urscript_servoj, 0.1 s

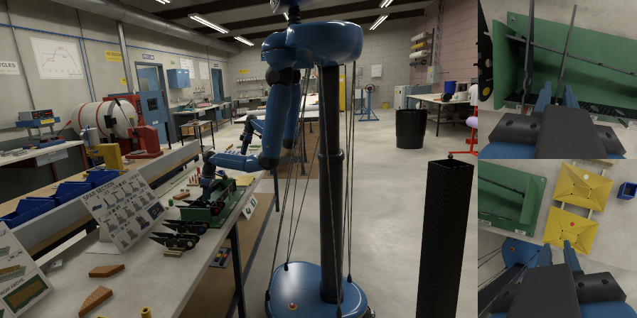R joints 31 -2 120 17 -106 -50, 423 -350 1002, 31 15 -94, 43 -90 0, 26. L joints -13 5 90 -3 -84 13, 507 129 877, 21 0 -98, 0 -100 0, 26. Torso joints 796. Base. Camera -81 1411 1434, 28 -93 -25, -96 -27 -9
servoj([0.5466, -0.0365, 2.0974, 0.3012, -1.8538, -0.8761]) # right
rq_move(185) # right
servoj([-0.2233, 0.0937, 1.5737, -0.0475, -1.4637, 0.2225]) # left
rq_move(186) # left
set_torso([0.796])
set_base([0.000, 0.000, 0.0000])

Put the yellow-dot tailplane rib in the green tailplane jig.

servoj([0.5450, -0.0365, 2.0977, 0.3003, -1.8536, -0.8749]) # right
servoj([-0.1481, 0.0912, 1.6476, -0.0320, -1.5345, 0.1452]) # left
set_base([0.000, 0.000, 0.0001])
